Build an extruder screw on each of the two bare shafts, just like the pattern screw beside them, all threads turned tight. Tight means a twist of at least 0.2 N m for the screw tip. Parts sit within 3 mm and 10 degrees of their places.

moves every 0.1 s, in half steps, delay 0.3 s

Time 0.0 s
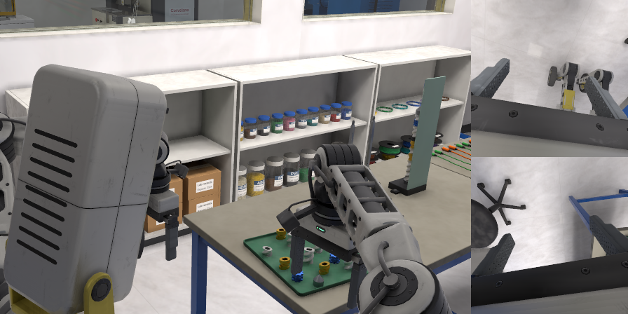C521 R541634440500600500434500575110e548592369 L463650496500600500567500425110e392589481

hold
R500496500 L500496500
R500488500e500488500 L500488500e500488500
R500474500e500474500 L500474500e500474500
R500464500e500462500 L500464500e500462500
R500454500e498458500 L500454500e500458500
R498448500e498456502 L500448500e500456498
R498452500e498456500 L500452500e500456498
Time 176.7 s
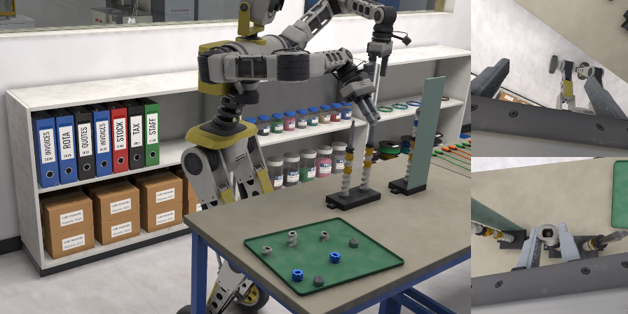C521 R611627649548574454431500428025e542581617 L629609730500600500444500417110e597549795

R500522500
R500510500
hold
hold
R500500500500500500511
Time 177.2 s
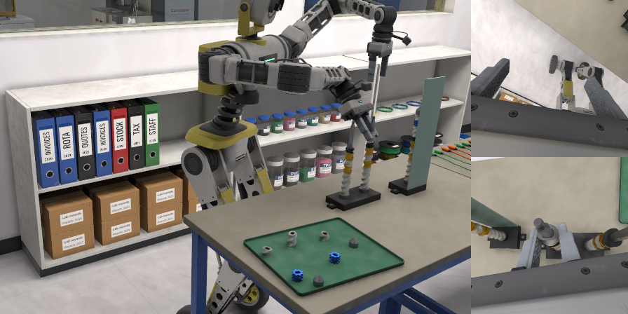C521 R611638649548574454431500428025e542586617 L629609730500600500444500417110e597549795

hold
hold
hold
R494494506
R482484516
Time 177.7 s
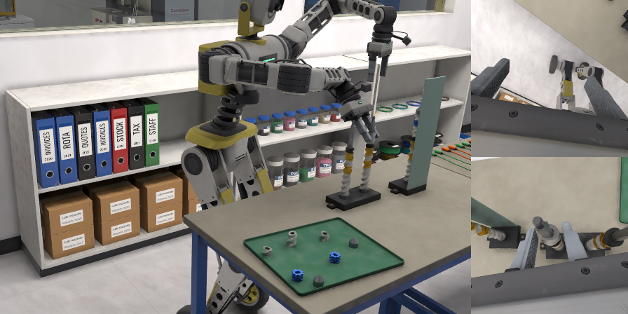C521 R611639649548574454431500428036e542586617 L629609730500600500444500417110e597549795

R462476523e498480500
R442472521e488476488
R424478503502500500500
R412492480502500502500
R409506458508502510500
R415520442516502518500
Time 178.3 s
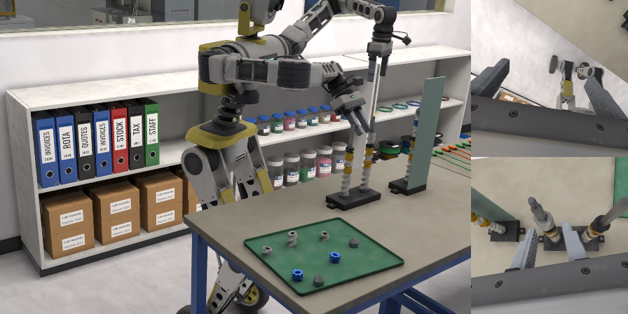C521 R603634653549574454431500427036e542583616 L629609730500600500444500417110e597549795

R425530431520500524500
R433534423522500526500e389514436
R440536419522498526500e385510448
R448540417520498522500
R454542415516498518500
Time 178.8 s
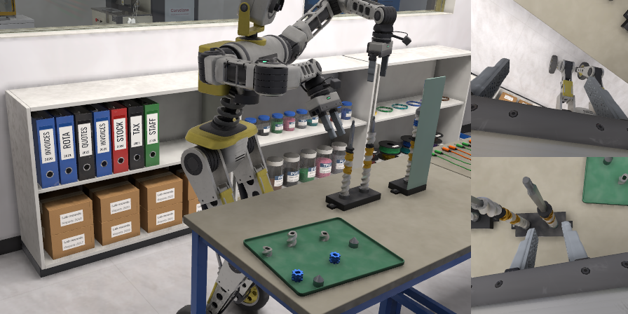C521 R579637640538585464431500427036e516585597 L629609730500600500444500417110e597549795

R458542415512496514500
R462542413506496508500
R464542413500496500500
R464544411494494494500e418512502
R466544409488494488500e416508506
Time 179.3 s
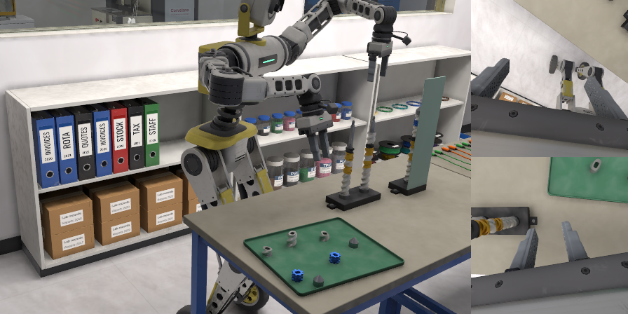C521 R566648617524595479433500426036e490590590 L629609730500600500444500417110e596549795

R468542411484496482500
R468542411482496476500
R468542411479496472500
R466542411477496472500
R464538419482496476500
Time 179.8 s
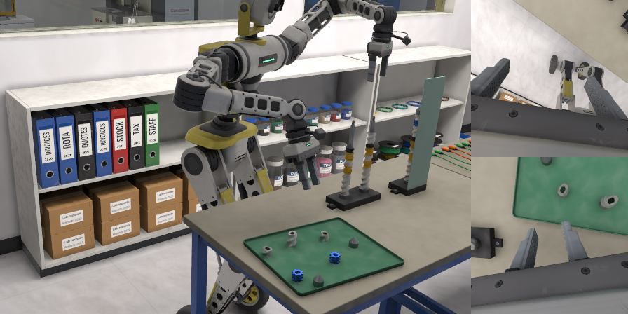C521 R557660593534590472437500423036e468594592 L629609730500600500444500417110e597549795

R465534433488498482500
R471526449492498490500
R479518464
R488508478498500498500
R494502490
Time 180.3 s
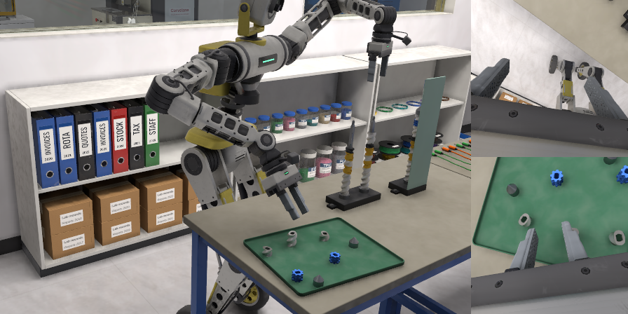C521 R549670573552576461439500420036e456596597 L629609730500600500444500417110e597549795

R498500498
hold
hold
R500522500
R500544502
R498552500
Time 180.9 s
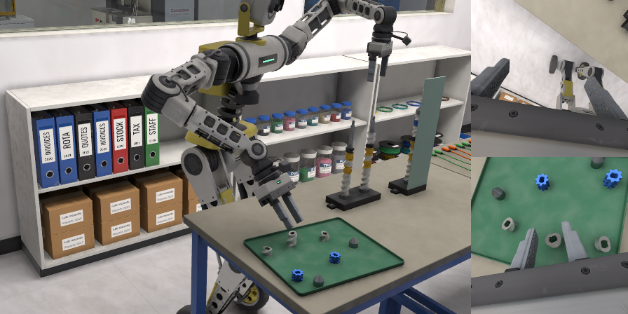C521 R545672567554574459440500420036e454596597 L629609730500600500444500417110e596549795

R500546500
R500534500
R500520502
R500510500
hold
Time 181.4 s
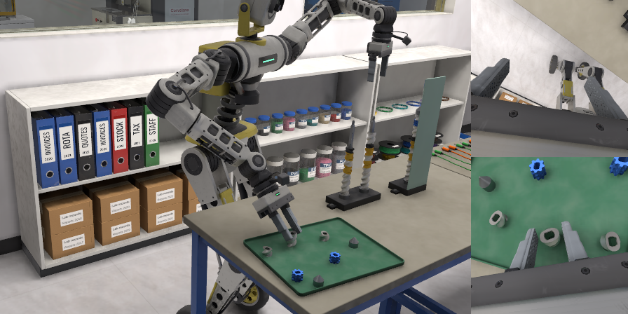C521 R545683567553574460440500420036e458599596 L629609730500600500444500417110e596549795

hold
R500498500500500500464
hold
hold
R500500500
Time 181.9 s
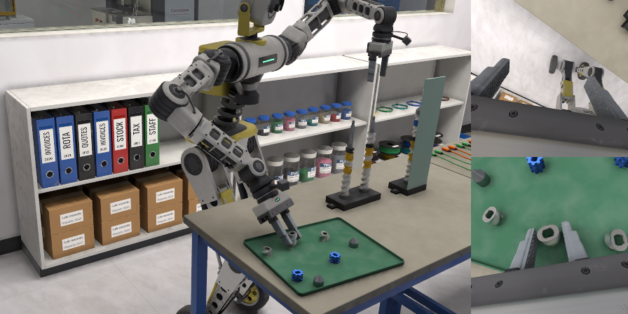C521 R545685567554574460440500420035e459600596 L629609730500600500444500417110e596549795

R500498500
R500486500
R500470500
R502452502
R504436508500498500500
R516420522500492500500
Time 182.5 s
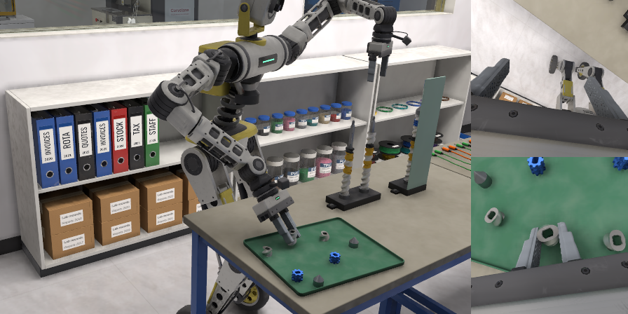C521 R545683567553574460440500420025e458600596 L629609730500600500444500417110e596549795

R529414535500486500500
R539416547500478500500
R545420553500472500500
R547426555500468500500
R547432557502464500500e514488492
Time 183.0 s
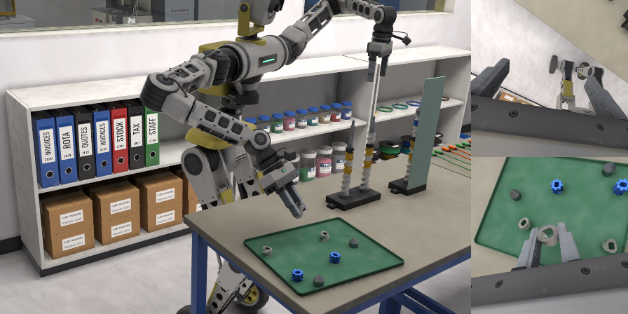C521 R551661575557574465448500415025e452594598 L629609730500600500444500417110e596549795

R547436557502464500500e518488490
R545440557500464500500e524490488
R545444557500464500500e528490487
R543444555500464500500e532488487 Le498498500
R545446555500464498500e538488487
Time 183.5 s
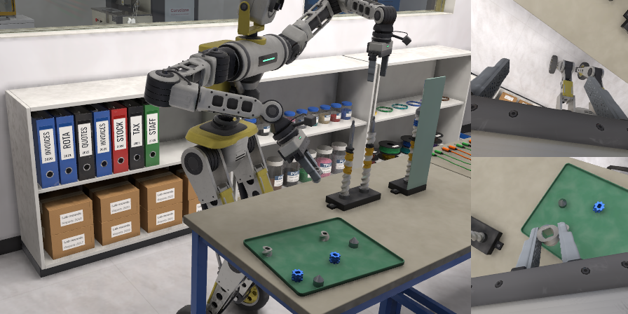C521 R563643590565575485478500403025e456592596 L629609730500600500444500417110e597548795

R545448557500464498500e544488487
R547448559500464500500e552482487
R549446561500464500500e562480487
R551446567500466500500
R553448569500468500500
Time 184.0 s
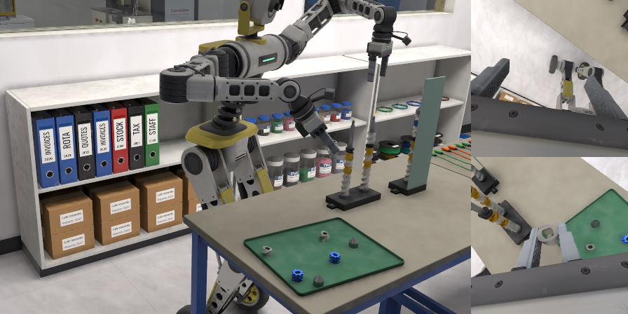C521 R575628605567574508511500401025e467588592 L629609730500600500444500417110e596549794

R549456563500472500500
R543464553500478498500
R533476539500486498500
R523484528500492500500
R510492514
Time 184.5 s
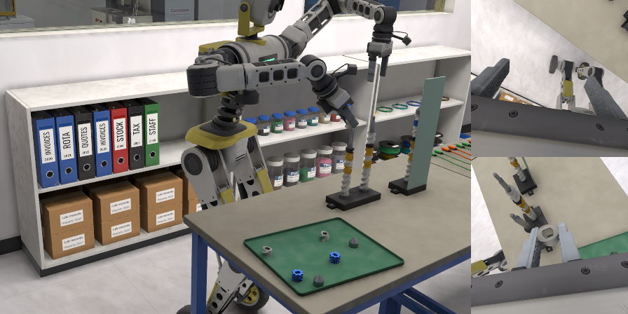C521 R589616622562574526538500408025e485583591 L629609730500600500444500417110e596549794

hold
hold
hold
R505502532
R507504562
